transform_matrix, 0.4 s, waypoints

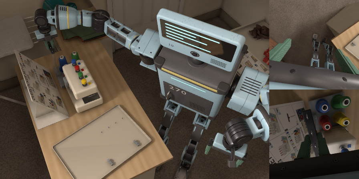R 160 -837 290, 1 0 -100, -83 55 -1, 18. L 388 254 406, 1 -1 -100, 7 -100 1, 110. Base. Camera 961 176 1430, -54 -30 -79, -50 87 1
right matrix: -0.553 -0.833 0.011 0.160 -0.833 0.553 -0.004 -0.837 -0.003 -0.011 -1.000 0.290; gripper: 0.018
left matrix: 0.998 0.069 0.006 0.388 0.069 -0.998 -0.012 0.254 0.005 0.012 -1.000 0.406; gripper: 0.110
base: 0.000 0.000 0.000

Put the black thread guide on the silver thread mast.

right matrix: -0.553 -0.833 0.012 0.160 -0.833 0.553 -0.003 -0.837 -0.004 -0.011 -1.000 0.284; gripper: 0.000
